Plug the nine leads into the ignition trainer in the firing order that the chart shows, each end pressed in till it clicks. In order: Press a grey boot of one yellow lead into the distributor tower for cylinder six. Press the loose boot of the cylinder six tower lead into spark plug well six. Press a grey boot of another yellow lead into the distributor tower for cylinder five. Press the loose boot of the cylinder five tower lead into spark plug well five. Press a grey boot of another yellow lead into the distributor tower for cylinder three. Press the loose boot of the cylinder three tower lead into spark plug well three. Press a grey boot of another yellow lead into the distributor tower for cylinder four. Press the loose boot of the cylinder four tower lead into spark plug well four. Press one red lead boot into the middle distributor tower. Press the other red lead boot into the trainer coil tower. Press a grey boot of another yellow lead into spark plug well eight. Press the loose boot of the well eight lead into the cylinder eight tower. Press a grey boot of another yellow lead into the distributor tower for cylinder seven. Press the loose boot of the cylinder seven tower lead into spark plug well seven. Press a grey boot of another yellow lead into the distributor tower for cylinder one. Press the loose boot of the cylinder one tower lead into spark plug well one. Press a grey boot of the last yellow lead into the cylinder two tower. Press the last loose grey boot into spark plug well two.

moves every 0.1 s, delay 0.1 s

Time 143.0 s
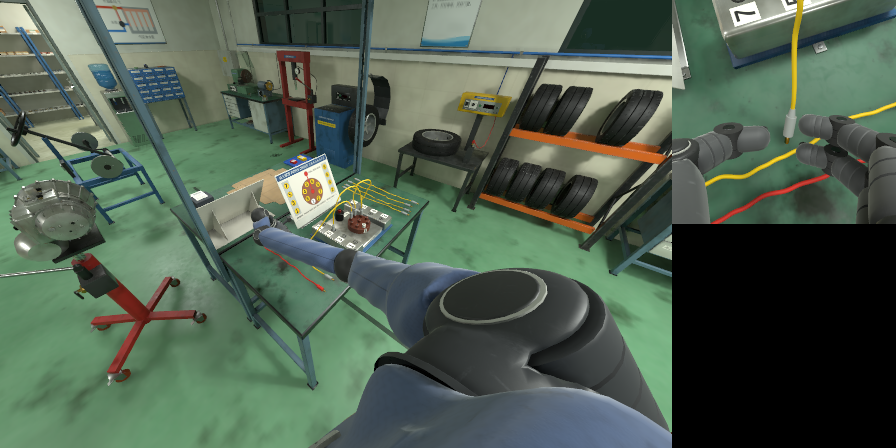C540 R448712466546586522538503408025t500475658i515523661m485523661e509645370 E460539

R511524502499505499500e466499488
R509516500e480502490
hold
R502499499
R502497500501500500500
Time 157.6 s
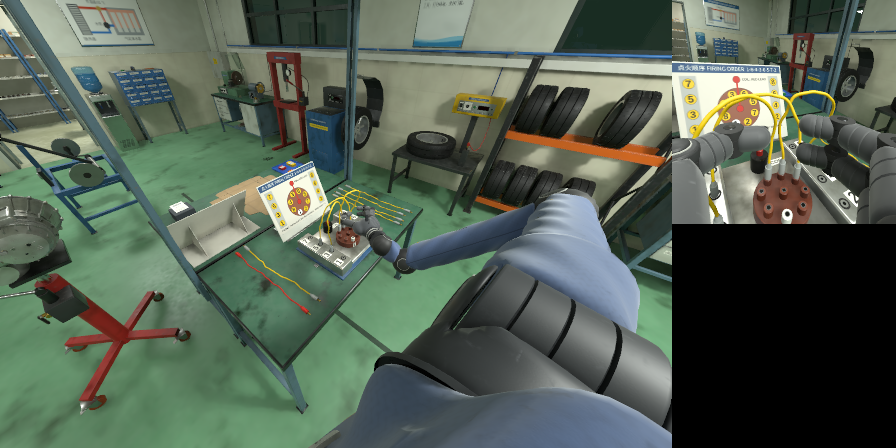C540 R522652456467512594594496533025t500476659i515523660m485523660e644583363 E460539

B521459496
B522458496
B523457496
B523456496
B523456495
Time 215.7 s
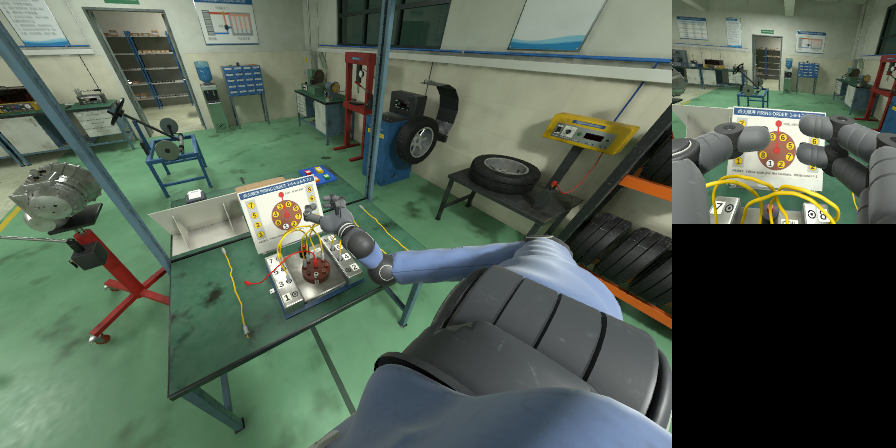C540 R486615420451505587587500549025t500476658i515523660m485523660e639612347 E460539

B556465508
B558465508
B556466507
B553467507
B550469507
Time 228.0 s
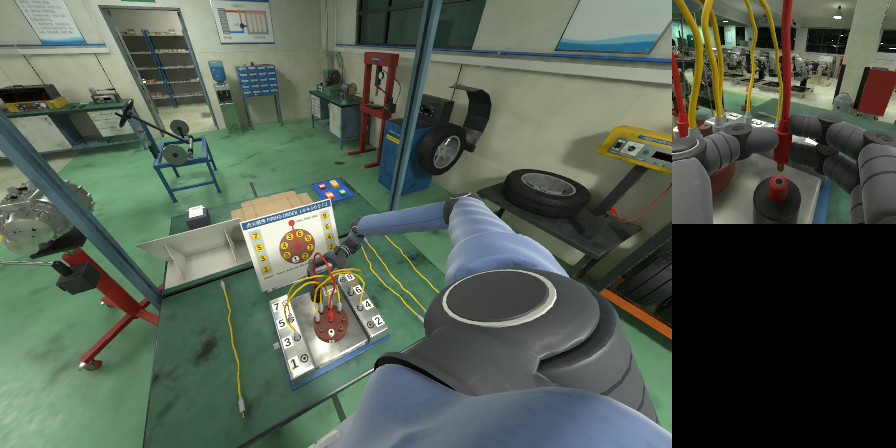C540 R478690390434507426425497566008t500484657i515512659m485515659e600602386 E460539

R500506498502500498500
R499505498
R499505499
R500504499
R500502498
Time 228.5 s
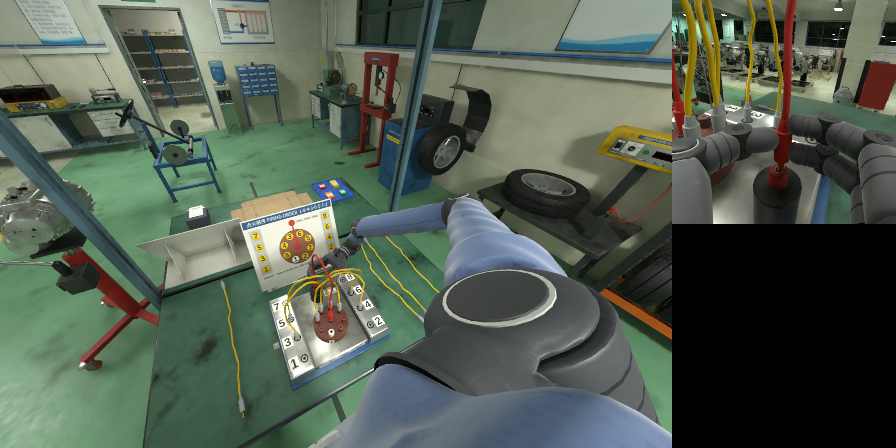C540 R478694390434510426425498567008t500484657i515512659m485515659e599602387 E460539

hold
hold
hold
hold
R500502498
R500506498
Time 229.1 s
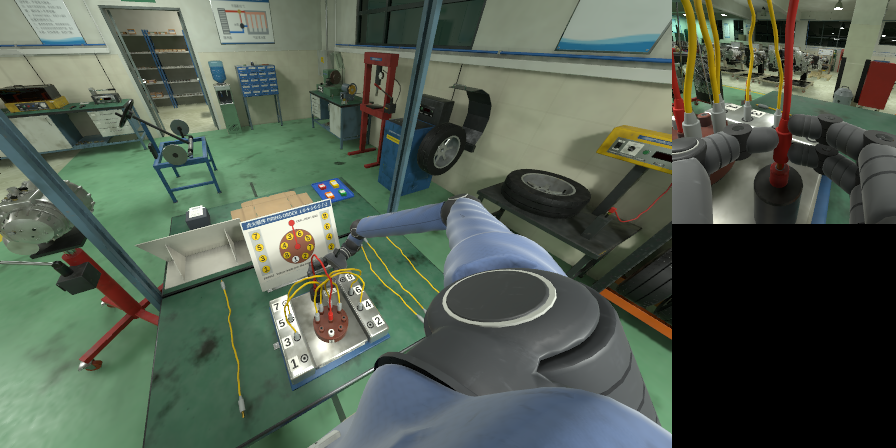C540 R478695390434510426425498567008t500484657i515513659m485514659e598603387 E460539

R500508498
R499508499
R500508499
R500508498
hold
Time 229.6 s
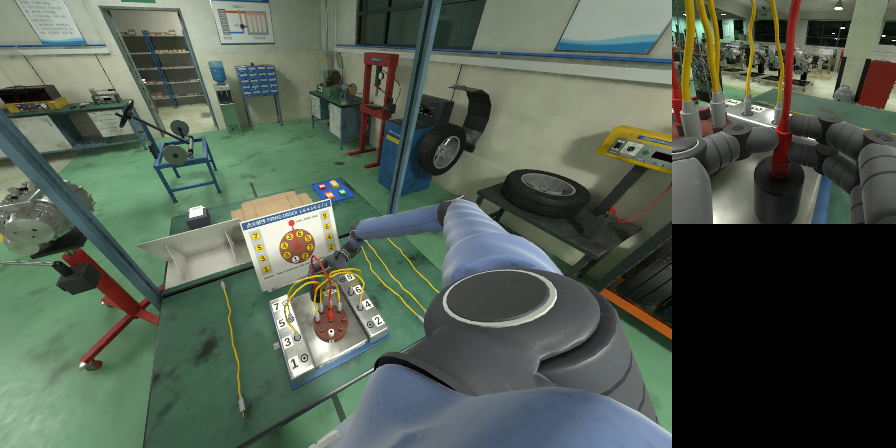C540 R478698391434510426425498567008t500483657i515512659m485514659e596604388 E460539

R499504498
R499500498
R499497498
R499496498
hold
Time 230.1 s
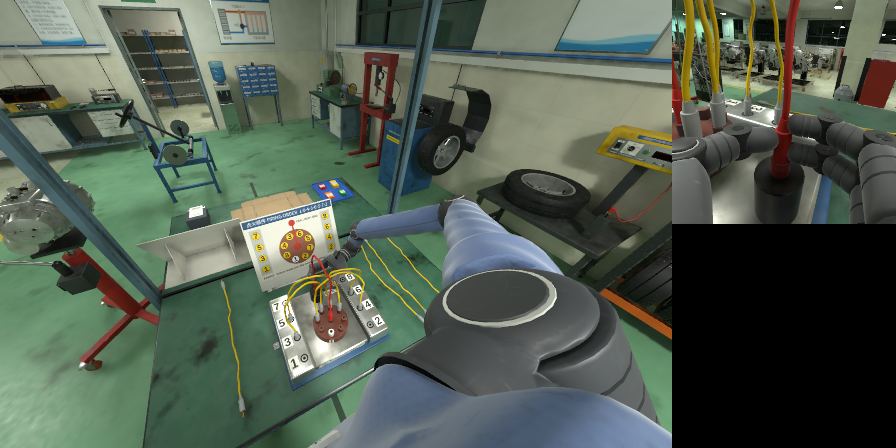C540 R478698390434511426425498567008t500483657i515512659m485514659e596604387 E460539

hold
Rt500515491i500487493m500487493
Rt500506496i500496497m500495497
Rt500496501i500507500m500505500
Rt500492502i500510501m500509501
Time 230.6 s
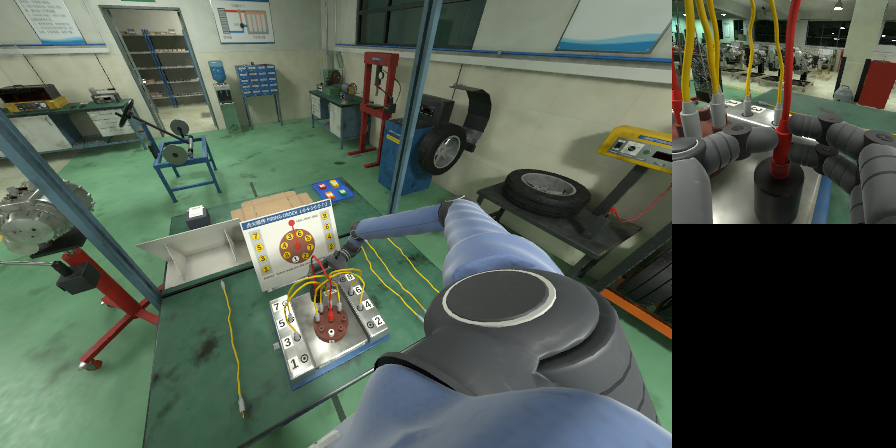C540 R478698390434510426425498567009t500483657i515513659m485515660e597604387 E460539

Rt500492502i500511501m500509501
Rt500494501i500506501
Rt500498500i500502500m500502500
Rt500501500
R504498503t500501500m500499500
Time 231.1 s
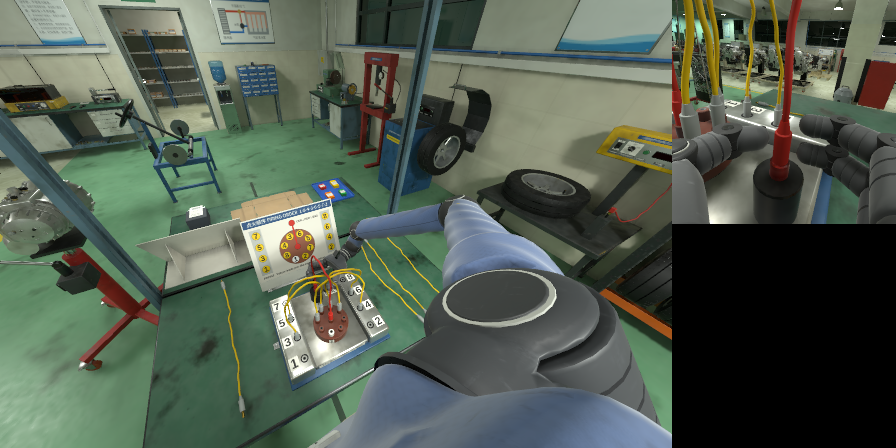C540 R478697390434510426425498567027t500474659i515523660m485524660e597604387 E460539

R511496511
R517493518502499498500
R520492522506496496500
R520490524508495494500e477472519
R519490526512494493500e475473520
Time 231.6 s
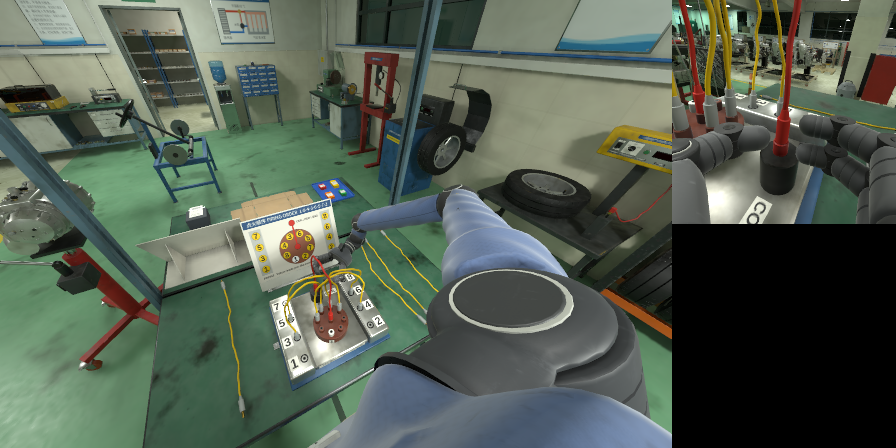C540 R487695401437519425423497564025t500475659i515523660m485523660e593595392 E460539

R520492529516492492500e472472519
R520493531519491491500e475471517
R521494535523490491500e482467514
R524495540527490491500e492464510
R527495542530490493500
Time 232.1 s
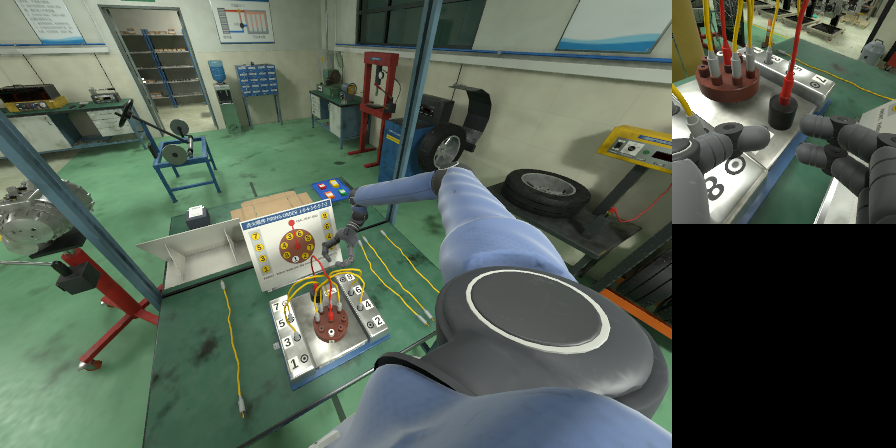C540 R498693418451551429415489551025t500475659i515523660m485523660e589582397 E460539

R530495542532491494500
R533494540534492495500
R536492537534492496500
R539490532534492497500
R540491528533491496500
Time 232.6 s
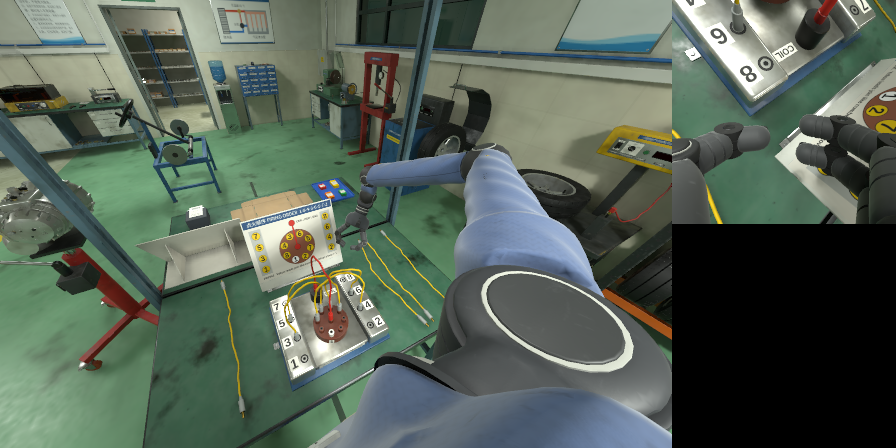C540 R516692441466587464407474526025t500475659i515523660m485523660e604567393 E460539

R532501531531487494500
R518514536528483492500
R500527538521479488500e473512515
R487535535512478484500e448526526
R483539526508479480500e435530529
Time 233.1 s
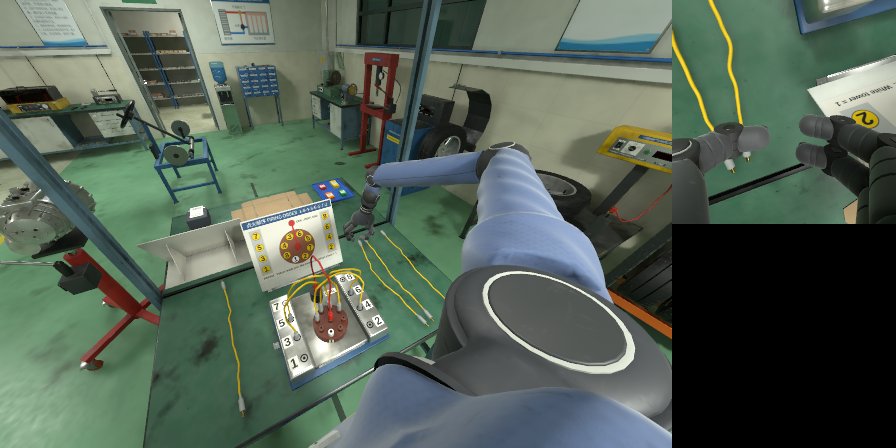C540 R526701463487599500403487481025t500475659i515523660m485523660e605567392 E460539

R488540515508482477500e435524525
R495532506508488482500
R498525500506494490500
R499514497504498494500m500503500
R498505497502499497500m500504500
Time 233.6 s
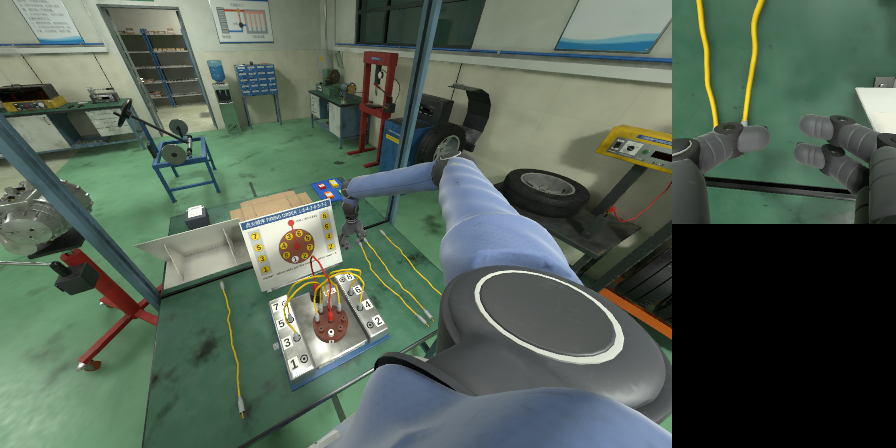C540 R525717467511599507408513464024t500475659i515523660m485521660e588575398 E460539

hold
hold
R498499497m500504501
Rm500505501 B500496501
B498489503
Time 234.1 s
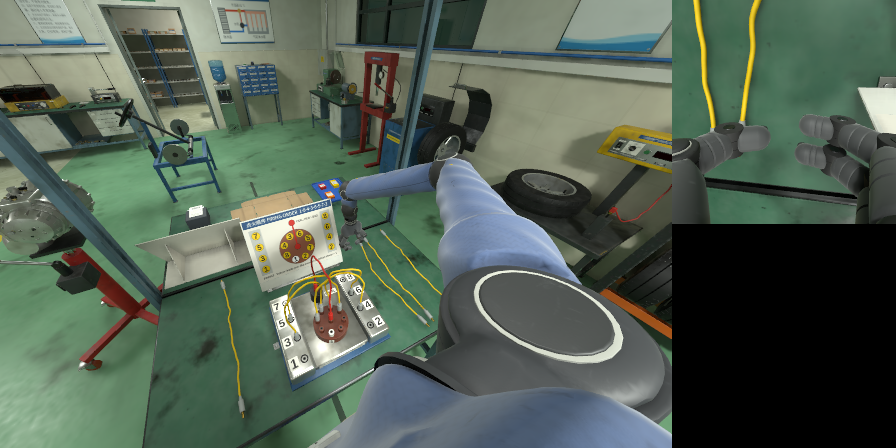C540 R525718468512599508408514464025t500475659i515523660m485522660e586576399 E460539

B495482505
Rm500501500 B493475507
Rm500498500 B492468509
B491465510
Rm500498500 B491465510
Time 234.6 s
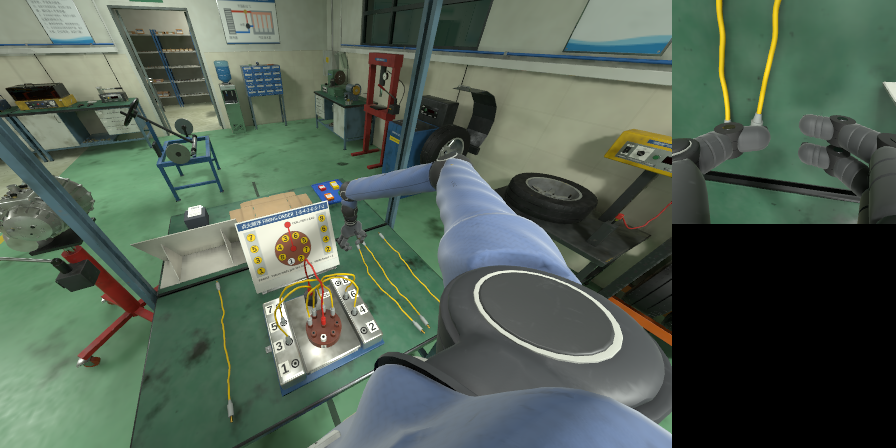C540 R525718468512599509408515463026t500475659i515523660m485525660e585576398 E460539

B491465510
B492470509
B494476507
B496482505
B498491502
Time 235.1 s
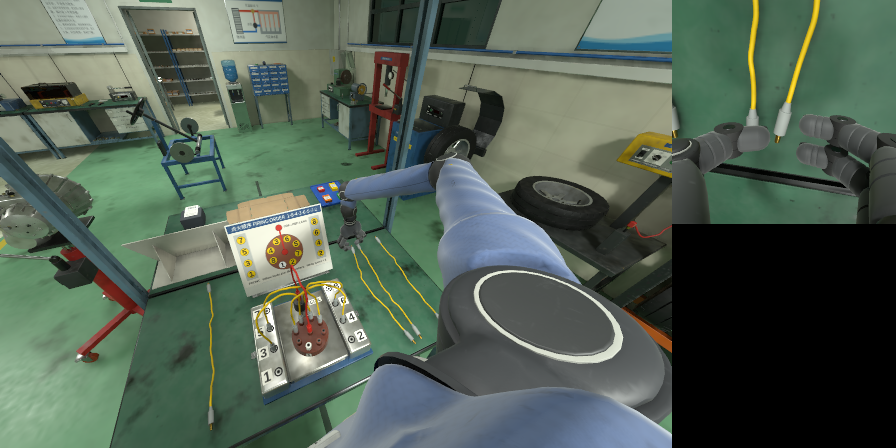C540 R524718467512599509408515463026t500475659i515523660m485523660e584576398 E460539

R499498498
hold
hold
hold
hold
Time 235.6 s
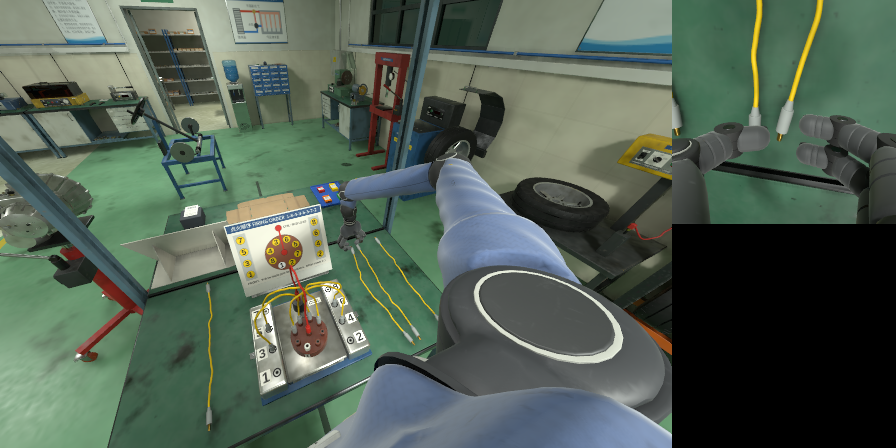C540 R525718468512599509408515463026t500475659i515523660m485523660e586576399 E460539

hold
hold
hold
R499500497500507500500
R498504495500513499500
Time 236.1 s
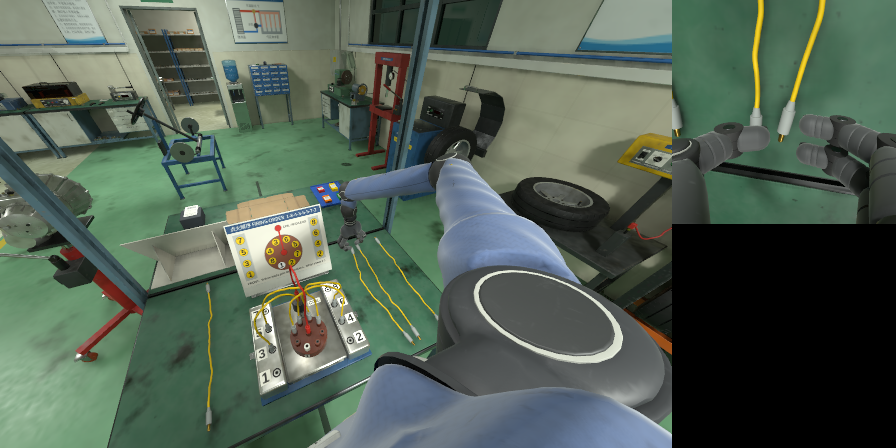C540 R524718467512599509408515464026t500475659i515523660m485523660e586576399 E460539

R499508496501513499500
R500511497501511499500
R501515498500506500500
R502517500500502500500
R503516499
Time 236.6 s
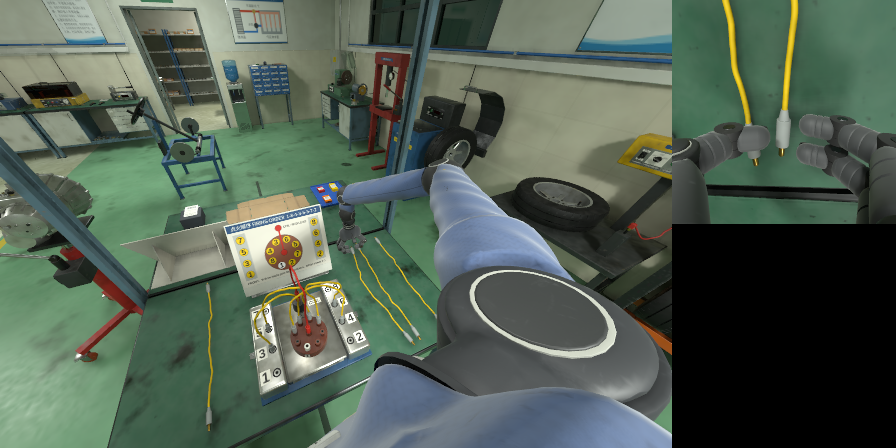C540 R525726467515599506403516482026t500475659i515523660m485523660e581582400 E460539

R502511499
R501504499
hold
hold
hold
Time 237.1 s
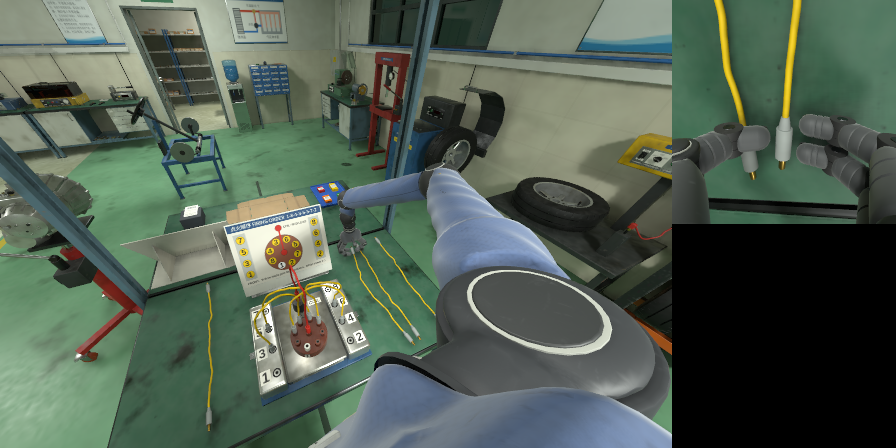C540 R525730467515599506403516482026t500475659i515523660m485523660e580584399 E460539

hold
Rt500504500i500496500m500496500
Rt500505500i500495500m500495500
Ri500495500m500495500
Rt500503500i500495500m500495500
Rt500503500i500495500m500495500
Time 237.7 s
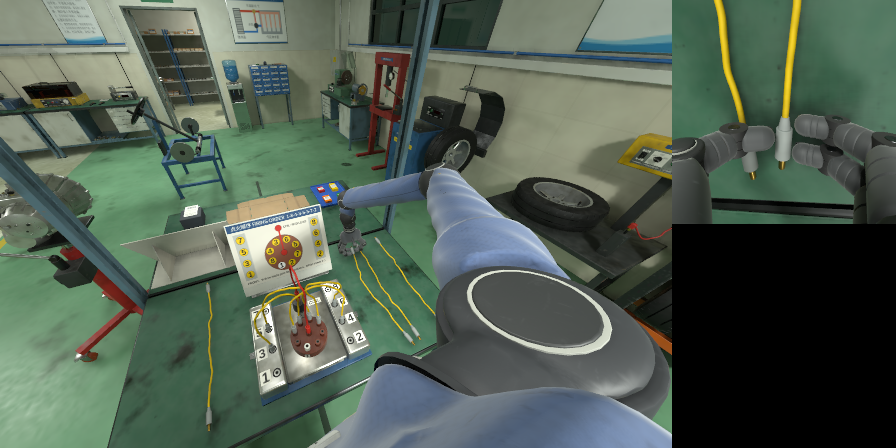C540 R525730467515599506403516482015t500480659i515518660m485518660e580584399 E460539

Rt500503500i500495500m500495500
Rt500504500i500495500m500495500
Rt500504500i500495500m500495500
Rt500499499i500495500m500499499
Rt500504497i500497498m500496497
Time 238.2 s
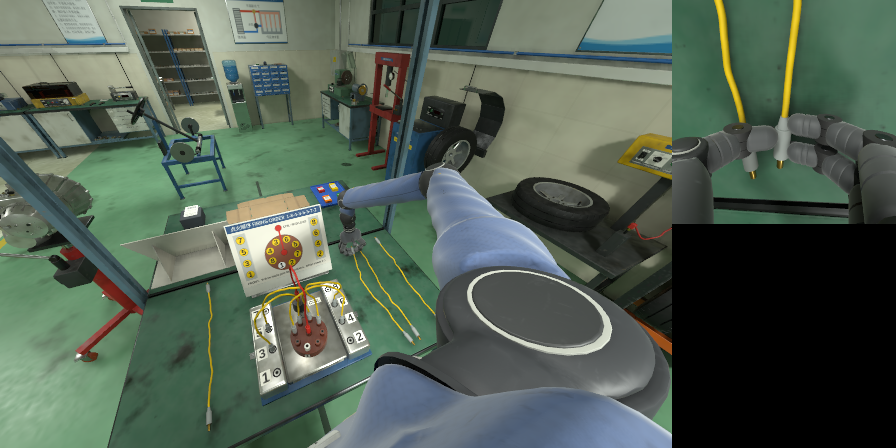C540 R525730467515599506403516482008t500482660i515512661m485514661e580584400 E460539

Rt500511493i500493495m500491495
Rt500518489i500488492m500486493
R500497499t500520487i500486491m500484491
R499488499t500521486i500485491
R499476498500501501500m500483491
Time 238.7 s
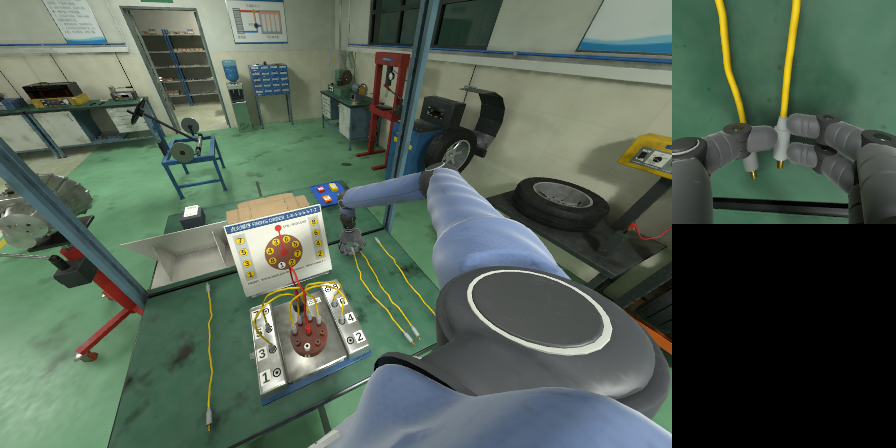C540 R525728467515599506403516482008t500482660i515511660m485514660e581583399 E460539

R501467498500508503500e512486499
R502462499499515505500
R498464498496519507500
R495468496492520508500
R493472494490520508500
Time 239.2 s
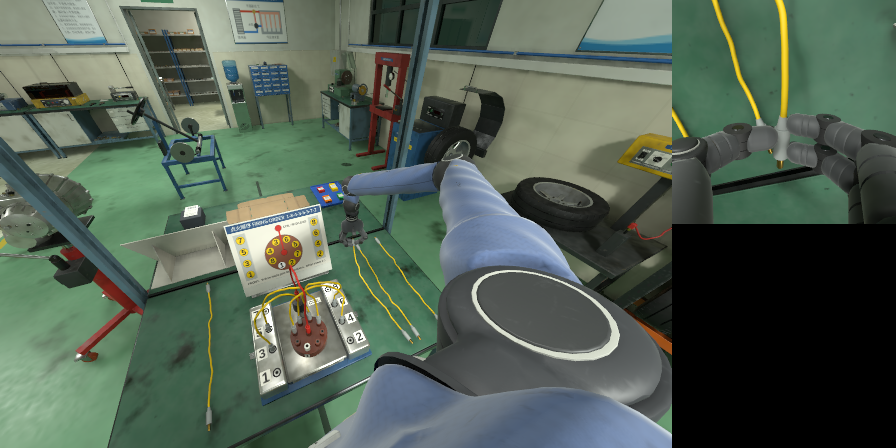C540 R524712466507600501400507505008t500483660i515511660m485514661e588576398 E460539

R491473492488520509500
R488474489488519510500
R487474487488519511500
R487477481487518513500
R487481476487517514500
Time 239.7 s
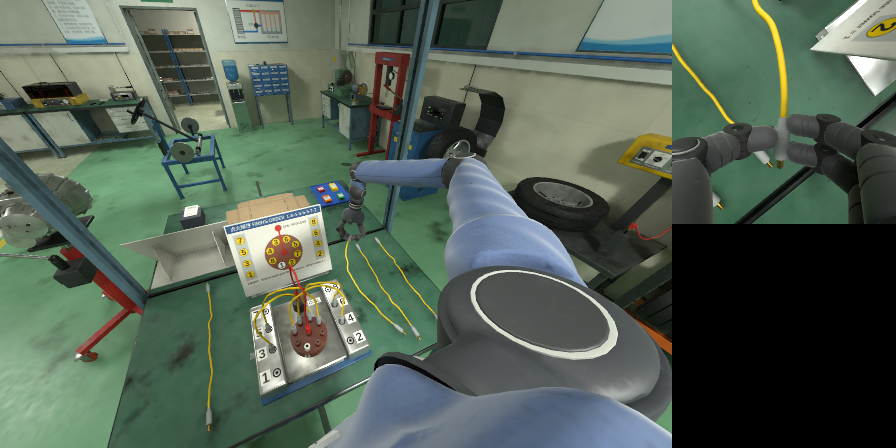C540 R517698459482596480410492543007t500483660i515511660m485514661e596575395 E460539

R487486469487516515500
R488490464486514516500e528505485
R490495459485513517500e529506485
R490498456485512518500
R491500453484510518500
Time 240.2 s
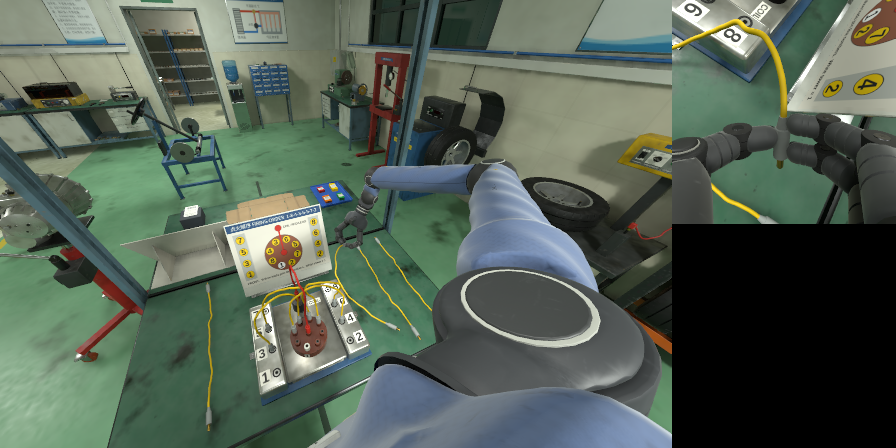C540 R510693442453583468427484566007t500483660i515511660m485513661e610575388 E460539

R492501452483508518500
R492501452483506518500
R494501454483505518500
R495500457483505517500e513510488
R497500460484504516500e510510489
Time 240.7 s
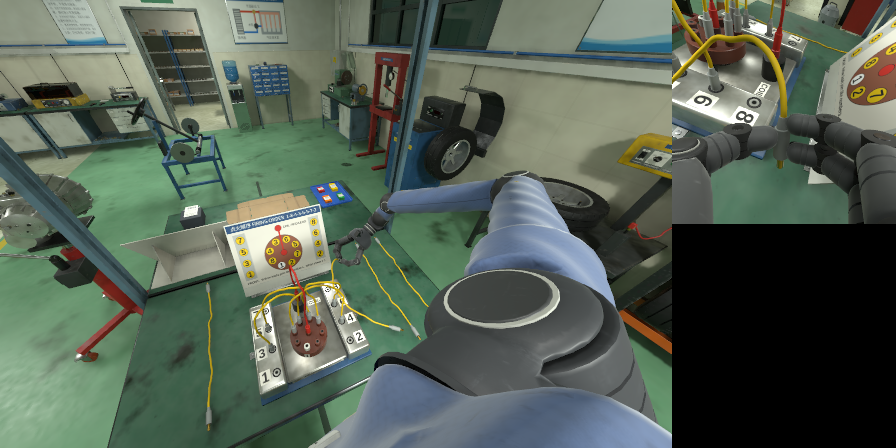C540 R505693418428553455441486579007t500483660i515511660m485513661e623580378 E460539

R495501463484504517500e506516491
R491504463482504517500e500524494
R485507468483504516500t500521485m500484492e495534494
R478512475486503515500
R476514480490502512500
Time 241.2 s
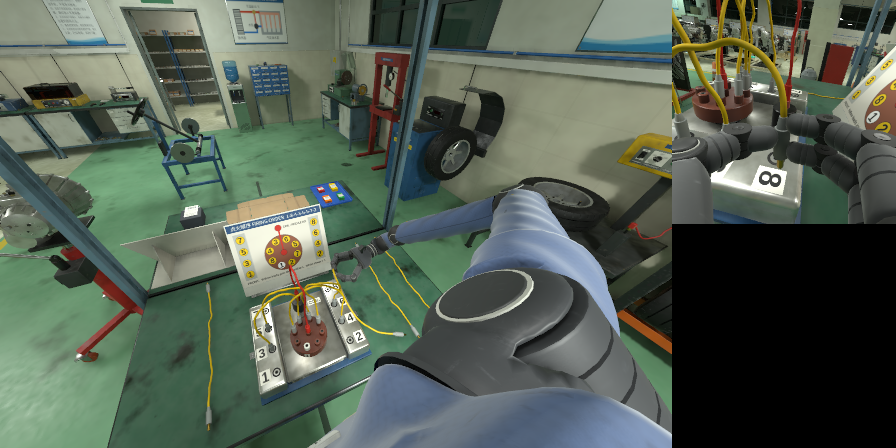C540 R499695400415516450449495586007t500483660i515511660m485513661e626588374 E460539

R479513484494502506500
R485509489
hold
hold
hold
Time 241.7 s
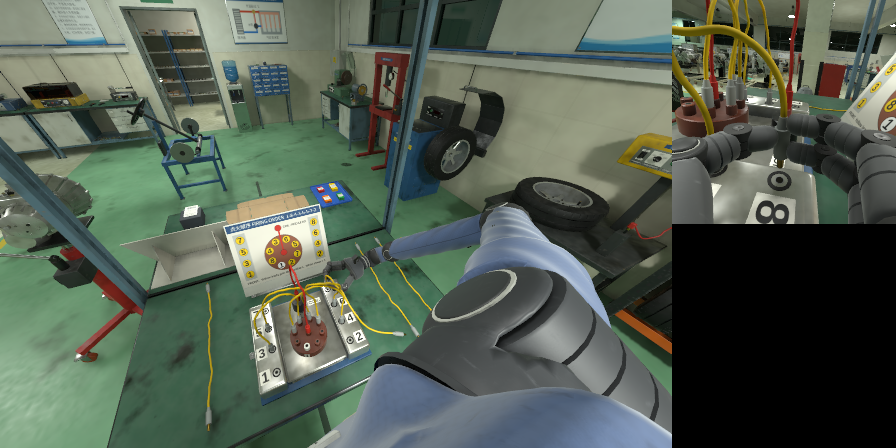C540 R491699395413506451451497587007t500483660i515511661m485514661e622601373 E460539

hold
hold
hold
hold
hold
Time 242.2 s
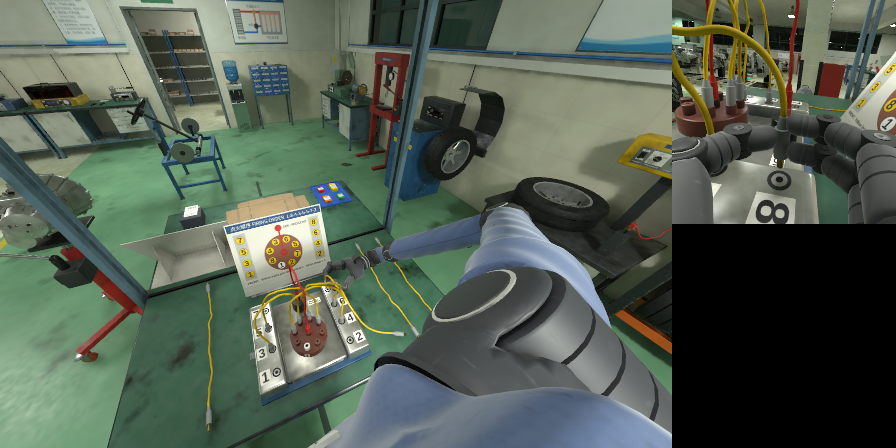C540 R491700395413506451451497587007t500483660i515511661m485514661e622601373 E460539

hold
R501500499500500499500
R501502500499500498500
R501503501
R501504500
R501504499500500499500
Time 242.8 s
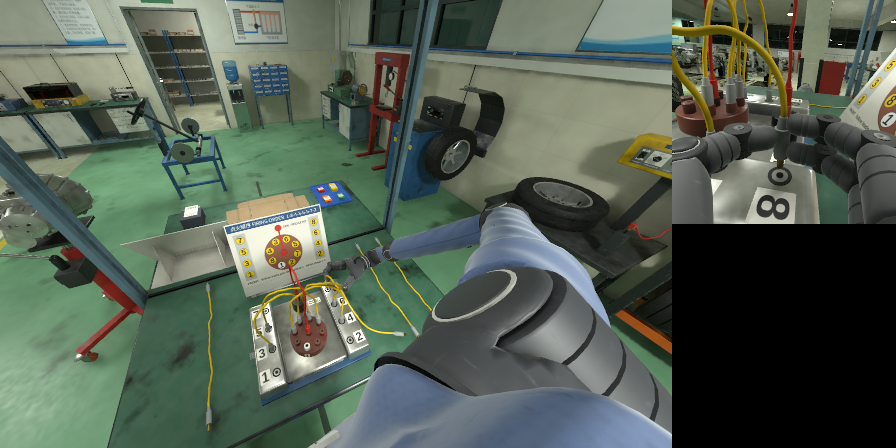C540 R491701396413507451451499587007t500483660i515511661m485514661e621602373 E460539

R500504498
R499504498
R499504498
R500502499
hold
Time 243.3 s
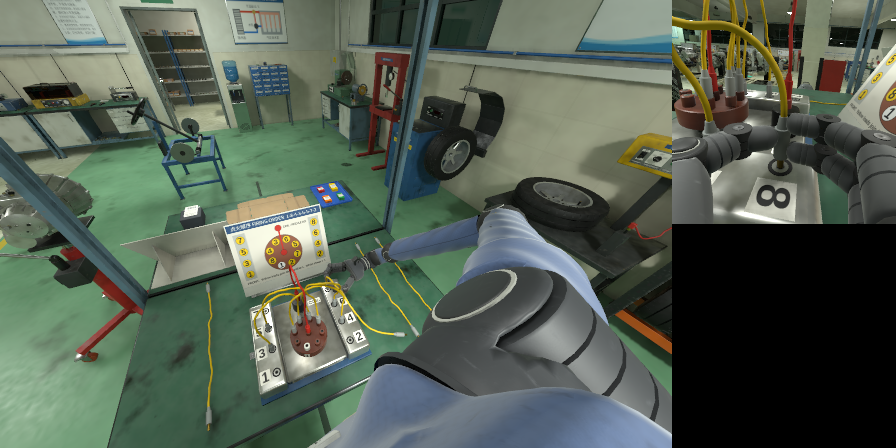C540 R492704396413507451451499587007t500483660i515511661m485514661e620603373 E460539

hold
hold
R500503498
R500507498
R500509499
R499508498
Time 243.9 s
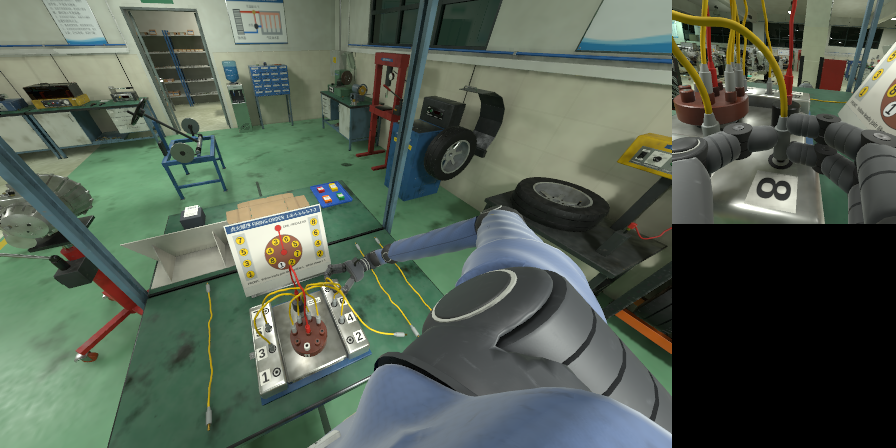C540 R492706396413507451451499587007t500483660i515511661m485514661e619604373 E460539

R499509498
R499508498
R499506498t500520486m500483490
hold
R499500498
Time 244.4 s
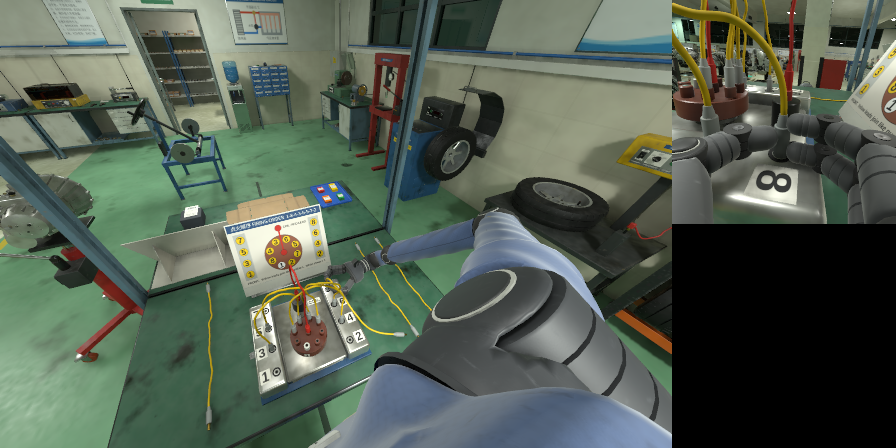C540 R492708397413507451451499587008t500483660i515512661m485513661e618606374 E460539

R499496498
hold
R499496498
hold
hold
R500498498500500500500
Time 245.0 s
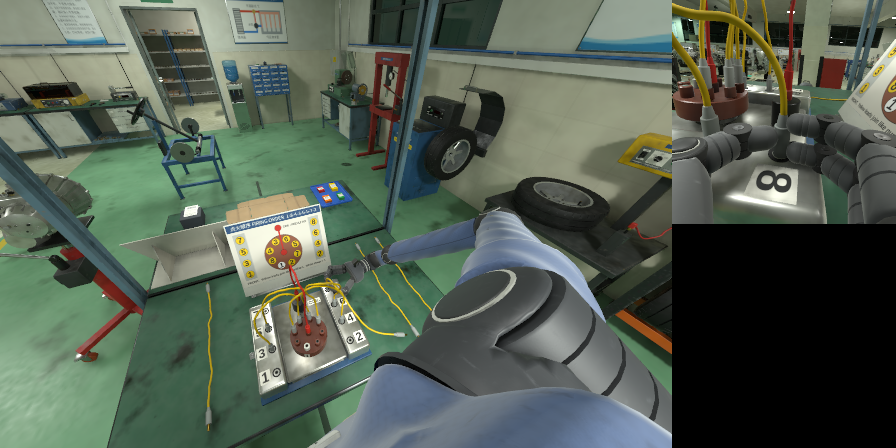C540 R492708396413508451451500587008t500483660i515512661m485513661e619605373 E460539

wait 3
Rt500513492i500490494m500489494
Rt500502499i500498499m500498499
Rt500499500i500501500m500501500
Rt500497500i500503500m500503500
Rt500496500i500504500m500504500
Rt500494500i500508500m500506500
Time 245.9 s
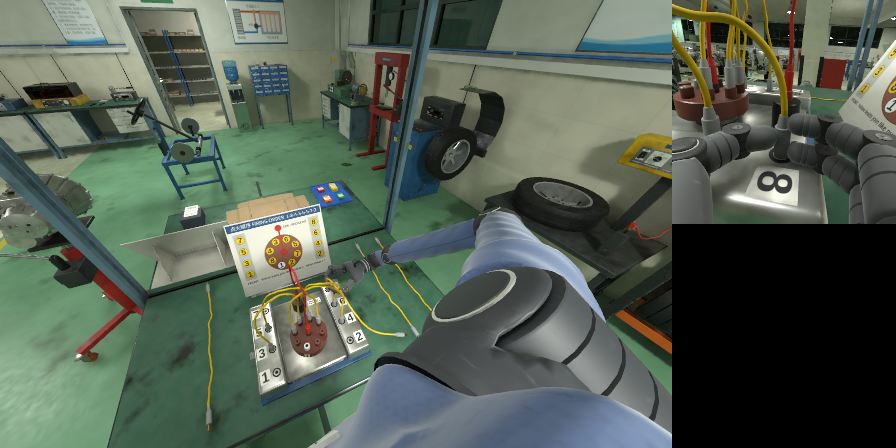C540 R492707396413507451451500587013t500480660i515514661m485516661e619606373 E460539

Rt500494499i500509500m500508499
Rt500496499m500506499
Rt500499498i500504499
Rt500500499
Rt500501500
hold
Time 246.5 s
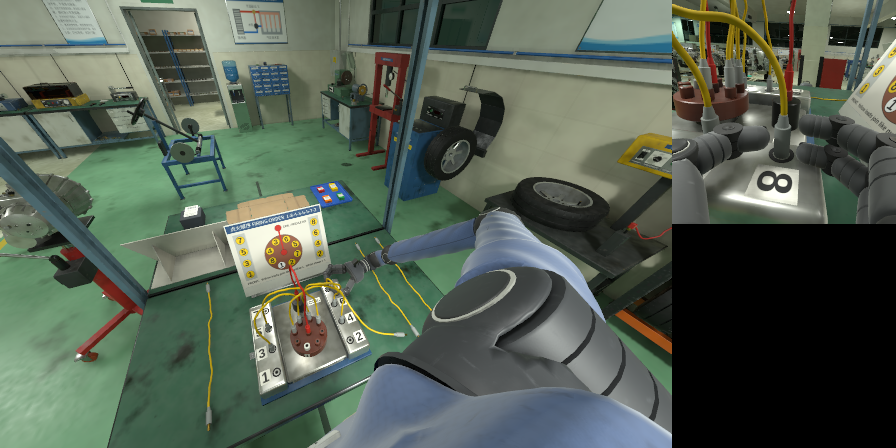C540 R492708396413507451451500587026t500475659i515523660m485523660e619606373 E460539

R503497501
R512495506
R523492512501500499500
R533487517504502494500
R537485523507505487500
R536489527510508478500
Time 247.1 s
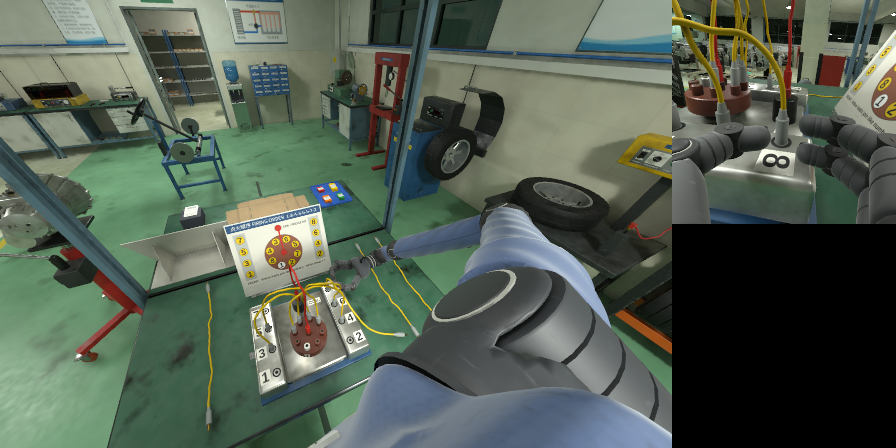C540 R503704403413515454453500588025t500476659i515523660m485523660e626594372 E460539

R532493529512510472500
R530496529513510469500
R527498529512510468500
R527499529510510468500
R526499529509509468500
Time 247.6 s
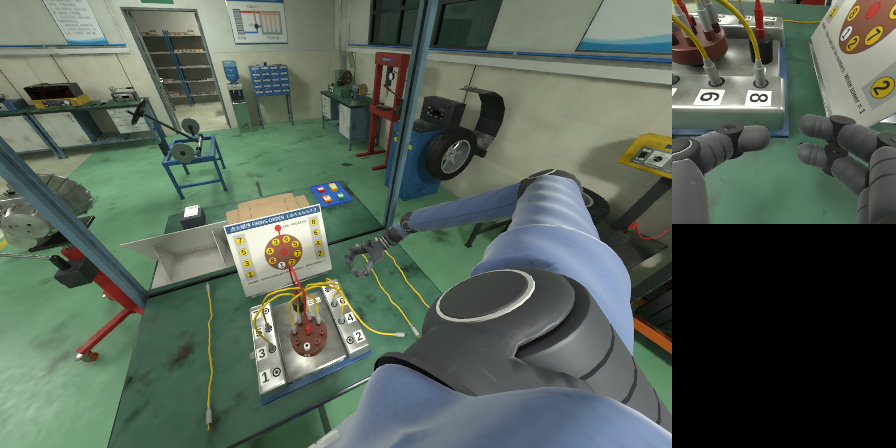C540 R521704420428566478471501596025t500476659i515523660m485523660e637571369 E460539

R524499528507509469500
R519501524506508471500
R511505517504507474500
R504506509503506479500e477513518
R500503503502503488500
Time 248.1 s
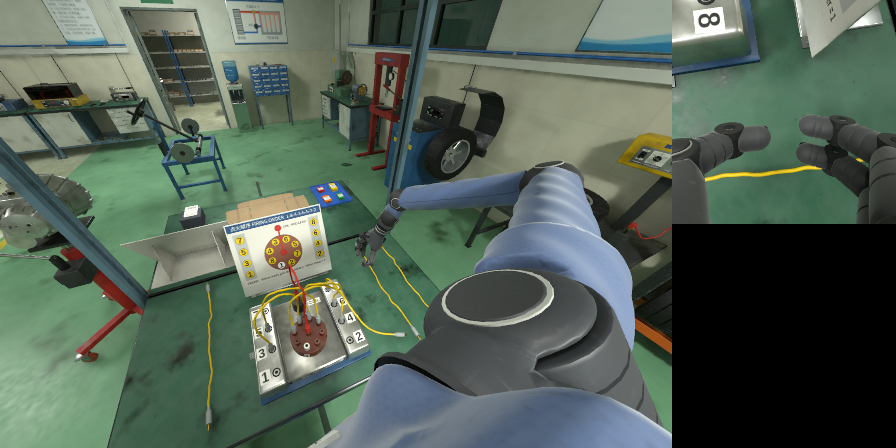C540 R532706433464593493486502599025t500476659i515523660m485523660e633571372 E460539

hold
hold
hold
hold
hold
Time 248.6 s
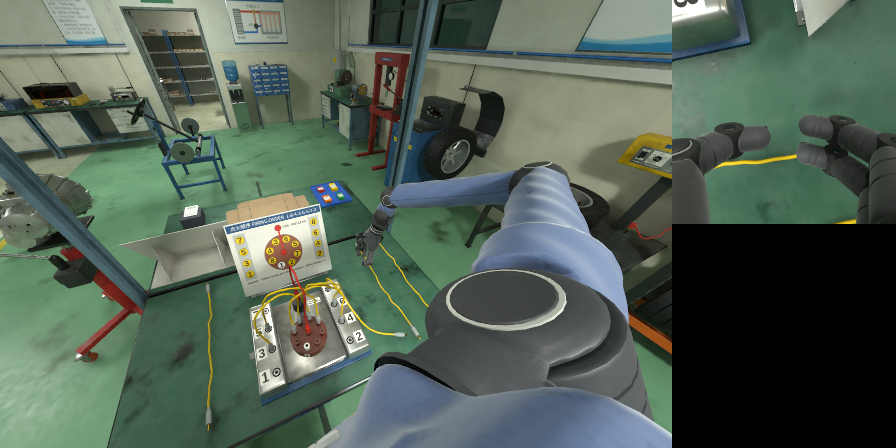C540 R533707434473596496489502599025t500476659i515523660m485523660e630572375 E460539

R498499498
R498499498
hold
hold
hold
B496501500
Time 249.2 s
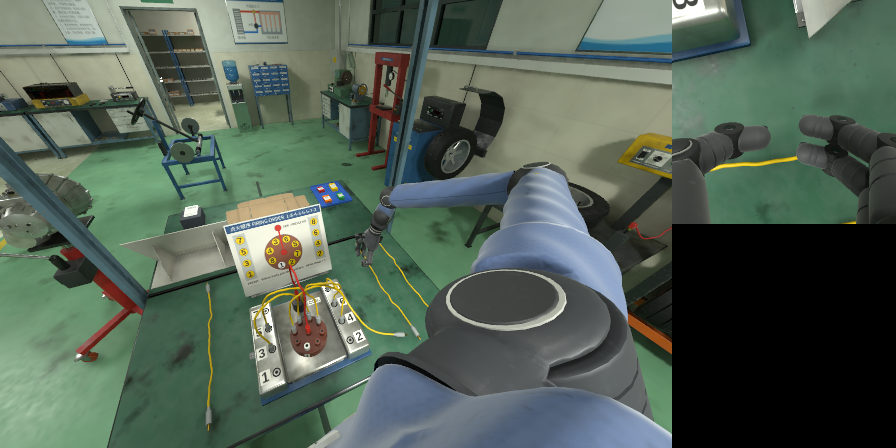C540 R532707433473596495489502599025t500476659i515523660m485523660e630572375 E460539

B488504500
B478508500
B468511500
B458514500
B451516500
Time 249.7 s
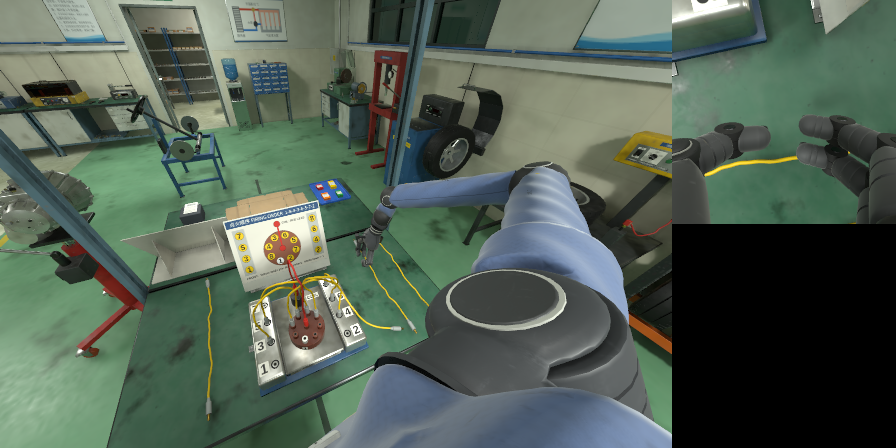C540 R533707432474596495489502599025t500476659i515523660m485523660e631571373 E460539

B445518500
B441520500
B438521500
B437521499
B436521499
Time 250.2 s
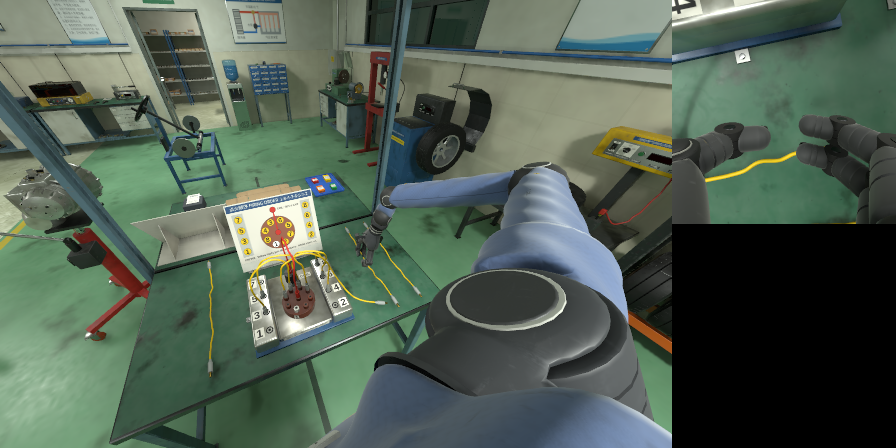C540 R532707433473596495489502599025t500476659i515523660m485523660e630572375 E460539

B440520500
B444519500
B449517499
B458514500
B466511500
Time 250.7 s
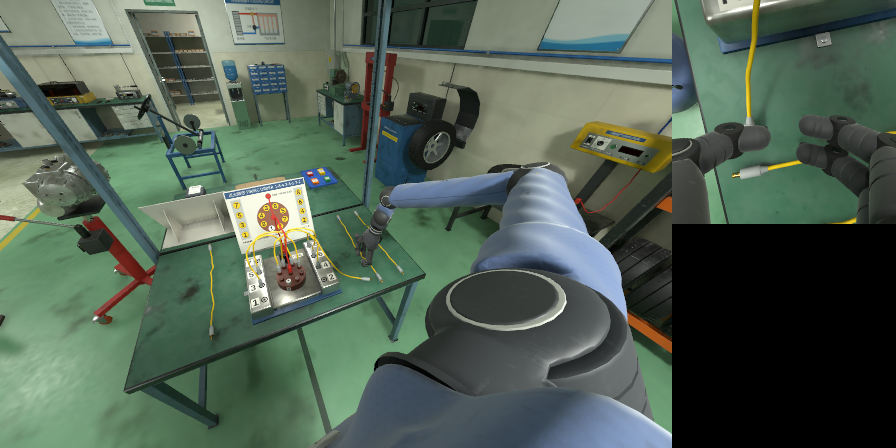C540 R532707434473596496489502599025t500476659i515523660m485523660e629572376 E460539

B475508500
B486505500
hold
hold
hold
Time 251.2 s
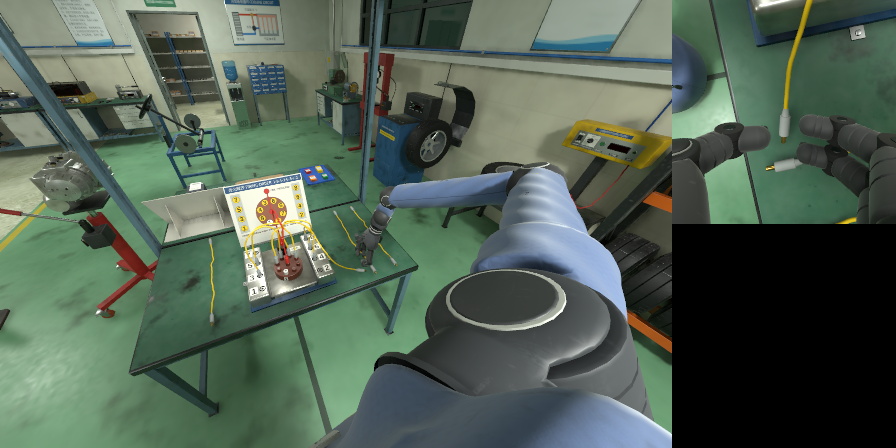C540 R532707434473596496489501599025t500476659i515523660m485523660e629573376 E460539

hold
hold
hold
hold
hold
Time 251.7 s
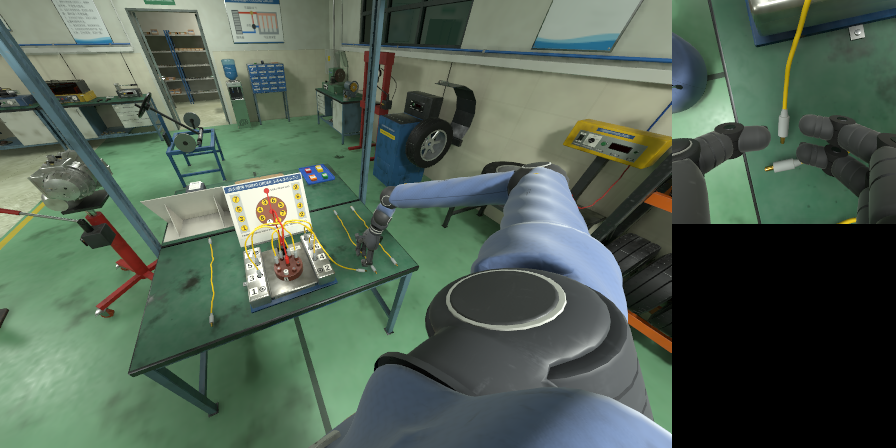C540 R532707434473596496489502599025t500476659i515523660m485523660e630572375 E460539

R500512499
R501526498
R501531498500500499500
R501528498
R501516497
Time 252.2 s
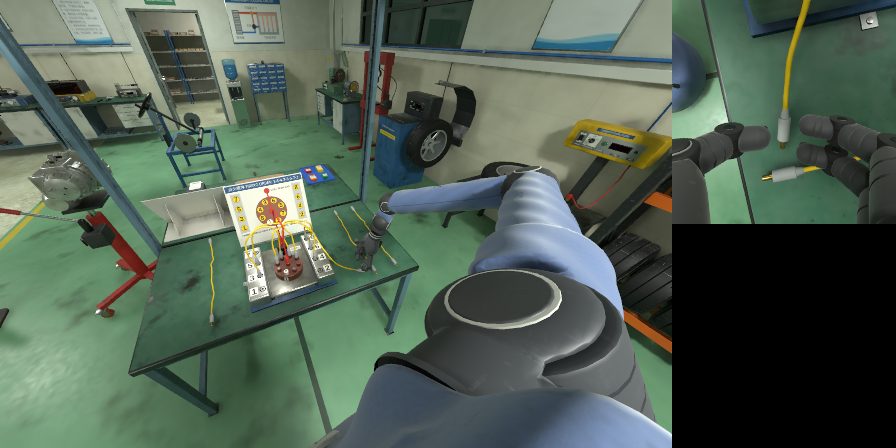C540 R533718433474596495489502599025t500476659i515523660m485523660e626578377 E460539

R501504497
hold
hold
hold
hold
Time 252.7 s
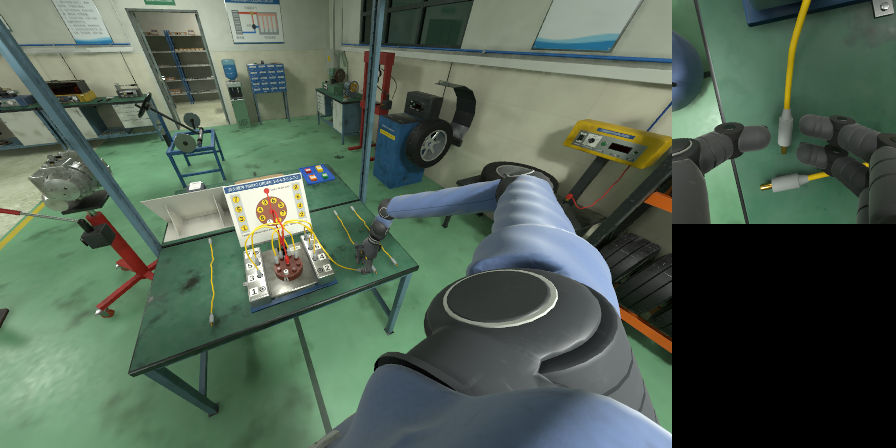C540 R533721433474597495489502599025t500476659i515523660m485523660e626578377 E460539

R501498499
hold
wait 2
R498503499
R496508500501501500500
R495512499
